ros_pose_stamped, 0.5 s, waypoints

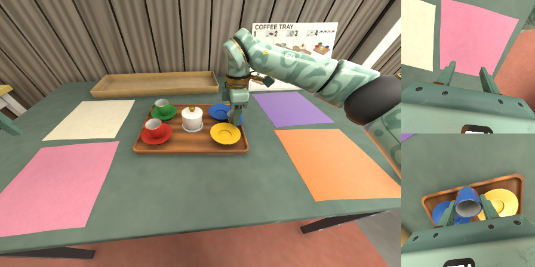R 631 -167 50, -2 -11 -99, -99 12 0, 53. L 481 381 147, 2 0 -100, -100 0 -2, 56. Base. Head -6 46. Camera 265 -8 354, 69 -7 -72, -10 -100 0
right_pose: {position: {x: 0.6312, y: -0.1671, z: 0.0503}, orientation: {x: 0.664, y: -0.745, z: 0.035, w: 0.043}}
right_gripper: {position: 0.0531}
left_pose: {position: {x: 0.4805, y: 0.3809, z: 0.1474}, orientation: {x: -0.708, y: 0.706, z: -0.005, w: 0.008}}
left_gripper: {position: 0.0562}
base: {forward: 0.0000, left: 0.0000, turn_left: 0.000}
head: {pan: -0.099, tilt: 0.801}

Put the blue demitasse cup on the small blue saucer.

right_pose: {position: {x: 0.6316, y: -0.1670, z: 0.0689}, orientation: {x: 0.664, y: -0.745, z: 0.035, w: 0.044}}
right_gripper: {position: 0.0471}
left_pose: {position: {x: 0.4808, y: 0.3808, z: 0.1471}, orientation: {x: -0.707, y: 0.707, z: -0.005, w: 0.008}}
head: {pan: -0.098, tilt: 0.801}
